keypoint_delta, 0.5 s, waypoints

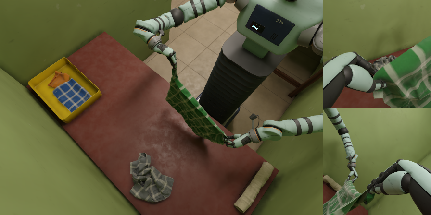R 65 687 501, 41 80 -44, 54 -61 -58, 0, tips 12 37 105, 19 37 104, 5 44 108. L 315 888 226, -50 80 32, 66 11 74, 0, tips 13 -33 105, 19 -41 105, 3 -38 105. Base. Camera 1178, 1 91 40, 100 -1 0

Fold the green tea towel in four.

R487563518487504495485504493t502520492i497491496m499488494 L519424511522523468522521468t502479491i497514493m501505497 B500500500
